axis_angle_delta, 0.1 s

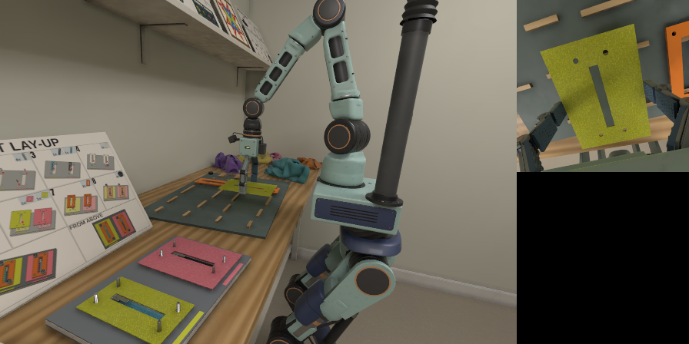R 342 -2 76, 1 0 -100, 6 -100 0, 131. Base. Camera 47 845 359, 29 -93 -24, -95 -31 6

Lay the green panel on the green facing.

position: 0.0 5.6 0.1; rotation: 0.58 0.57 -0.58 0.9; gripper: 12.7
base: 0.0 0.0 0.0
